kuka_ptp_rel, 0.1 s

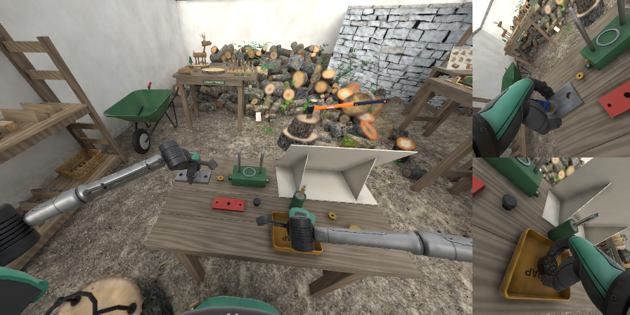R joints 62 50 -105 121 -164 87 -79, 366 -177 38, -5 -18 -98, 96 -27 0, 41, tips 15 18 125, 24 74 126, 7 74 126, -10 43 56, -22 42 51. L joints 44 52 -56 113 28 -77 49, 497 214 146, 0 16 -99, -100 2 1, 47, tips 14 -16 124, 24 -78 126, 8 -79 126, -10 -43 56, -22 -42 51. Torso joints 346. Base. Head 5 40. Camera 102 8 611, 74 7 -67, 9 -100 0

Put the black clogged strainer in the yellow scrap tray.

R: PTP_REL {A1 0.88, A2 -0.67, A3 -1.59, A4 -0.84, A5 0.13, A6 -0.70, A7 1.04}
R: GRIP(26.9)
R: SET_thumb({thumb_x -1.0, thumb_y -4.1, thumb_z 1.0})
R: SET_index({index_x -0.1, index_y 2.0, index_z 0.2})
R: SET_middle({middle_x -0.3, middle_y 2.5, middle_z 0.2})
L: GRIP(32.4)
